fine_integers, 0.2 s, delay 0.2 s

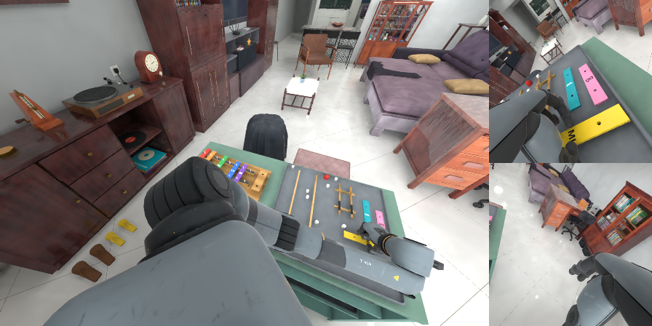R 336 -502 470, 0 0 -100, 100 0 0, 96, tips 17 -13 122, 29 106 123, 6 107 125, -18 107 121. L 609 44 16, -1 -1 -100, -63 -77 1, 10, tips 17 -27 108, 25 -63 109, 6 -44 65, -13 -42 58. Base. Head 62 46. Camera 88 71 682, 33 61 -72, 88 -47 0
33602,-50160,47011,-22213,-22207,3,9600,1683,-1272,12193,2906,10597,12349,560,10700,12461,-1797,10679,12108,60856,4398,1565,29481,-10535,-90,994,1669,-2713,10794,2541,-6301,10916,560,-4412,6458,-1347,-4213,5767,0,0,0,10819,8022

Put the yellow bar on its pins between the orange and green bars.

33561,-50163,47027,-22215,-22214,-7,9600,1682,-1267,12195,2905,10594,12350,560,10697,12462,-1797,10676,12109,60813,4461,2991,29494,-10533,-102,0,1747,-3259,10562,2446,-5656,10619,560,-4410,6428,-1333,-4219,5736,1,0,-3,10814,8022
